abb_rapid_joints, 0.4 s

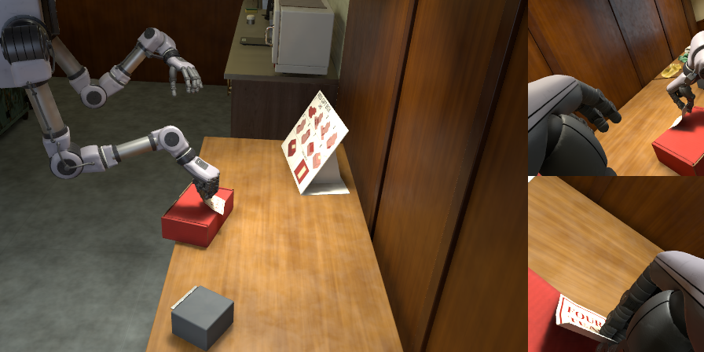R joints 4 1 99 -20 -69 33, 503 -333 916, 4 -3 -100, 85 -52 5, 1, tips 15 26 123, 20 43 123, 5 42 123, -12 43 56, -28 40 51. L joints 24 0 112 59 -99 -25, 511 74 1118, -4 -47 -88, -48 78 -40, 78, tips 15 0 125, 25 -93 125, 5 -93 125, -15 -93 122, -38 -93 107. Torso joints 561. Base. Camera 149 -1678 1763, 33 81 -49, 94 -35 5
T_ROB_R: MoveAbsJ [4.2,0.8,98.9,-20.4,-69.1,33.2], vmax, fine, tool0;
T_ROB_R: g_MoveTo 0.8;
T_ROB_R: Set_thumb [15.5,26.4,123.0];
T_ROB_R: Set_index [20.0,42.6,122.8];
T_ROB_R: Set_middle [5.0,41.7,122.7];
T_ROB_R: Set_ring [-11.8,43.1,56.1];
T_ROB_R: Set_little [-27.7,40.0,51.2];
T_ROB_L: MoveAbsJ [23.9,-0.2,112.0,59.0,-98.8,-25.3], vmax, fine, tool0;
T_ROB_L: g_MoveTo 77.9;
T_ROB_L: Set_thumb [15.4,-0.3,124.5];
T_ROB_L: Set_index [24.7,-93.0,125.0];
T_ROB_L: Set_middle [5.0,-93.3,125.1];
T_ROB_L: Set_ring [-14.9,-93.0,121.6];
T_ROB_L: Set_little [-37.7,-92.6,107.4];
Set_torso [560.6];
Set_base [0.0,0.0,0.0];

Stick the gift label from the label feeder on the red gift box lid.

T_ROB_R: MoveAbsJ [6.5,-0.4,101.2,-24.1,-75.2,36.5], vmax, fine, tool0;
T_ROB_R: g_MoveTo 2.8;
T_ROB_R: Set_thumb [15.5,25.9,123.7];
T_ROB_R: Set_index [20.2,43.2,123.5];
T_ROB_R: Set_middle [5.0,42.4,123.4];
T_ROB_R: Set_ring [-11.7,42.6,58.2];
T_ROB_R: Set_little [-27.7,39.1,52.6];
T_ROB_L: g_MoveTo 77.5;
T_ROB_L: Set_thumb [15.3,-0.4,124.5];
T_ROB_L: Set_middle [5.0,-93.0,125.1];
T_ROB_L: Set_ring [-15.1,-92.8,121.6];
T_ROB_L: Set_little [-37.5,-92.6,107.4];
Set_base [0.1,-0.1,0.0];
